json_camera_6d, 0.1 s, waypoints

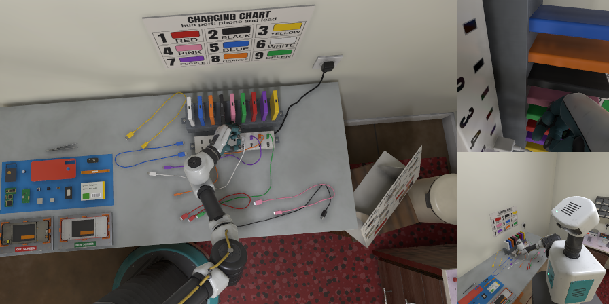R 46 -54 1217, 84 -3 55, -9 -99 7, 6, tips 17 32 107, 18 62 108, 6 44 74, -10 40 66, -22 39 59. Base. Camera 2091, -1 -17 -99
{"arm": {"position": [0.046, -0.054, 1.217], "rotation": [-0.540, 0.110, 0.834, -0.086, -0.993, 0.075], "gripper": 0.006, "thumb": [0.017, 0.032, 0.107], "index": [0.018, 0.062, 0.108], "middle": [0.006, 0.044, 0.074], "ring": [-0.010, 0.040, 0.066], "little": [-0.022, 0.039, 0.059]}, "base": [0.000, 0.000, 0.000]}

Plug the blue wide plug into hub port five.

{"arm": {"position": [0.023, -0.043, 1.184], "rotation": [-0.537, 0.110, 0.836, -0.092, -0.993, 0.072], "gripper": 0.011, "thumb": [0.017, 0.029, 0.107], "index": [0.018, 0.066, 0.108], "middle": [0.006, 0.044, 0.074], "ring": [-0.010, 0.040, 0.066], "little": [-0.021, 0.039, 0.059]}, "base": [0.000, 0.000, 0.000]}
